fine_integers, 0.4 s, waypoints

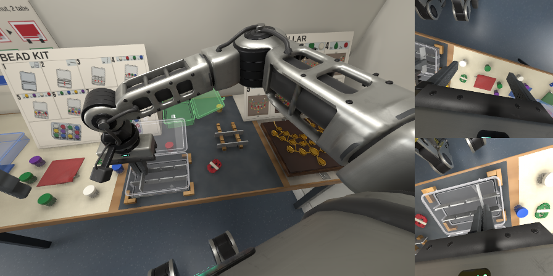R 380 50 52, -1 0 -100, 27 96 0, 2. L 350 283 172, 0 0 -100, 19 98 0, 110. Base. Head -23 49. Camera 112 -31 432, 61 -26 -75, -39 -92 0
37970,4986,5205,-4287,-31067,-31,172,34973,28309,17186,-3074,-31259,27,11000,0,0,0,-4045,8493

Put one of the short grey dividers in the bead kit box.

37964,4947,4256,-4283,-31081,-41,0,34972,28312,17186,-3070,-31275,47,11000,-5,1,2,-4045,8491
